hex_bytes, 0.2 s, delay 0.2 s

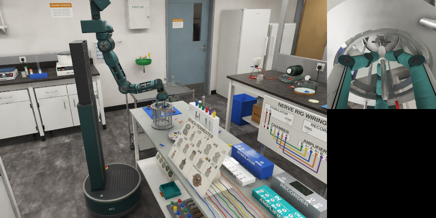R -23 729 1756, -3 100 -3, -46 -4 -89, 15, tips 0 -14 151, 15 8 151, -14 8 152. Base. Camera 875, -1 38 92, 100 2 0

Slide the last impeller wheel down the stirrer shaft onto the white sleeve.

8008017E7800800800DBE8007EC8068008008007EF80A80F800800800
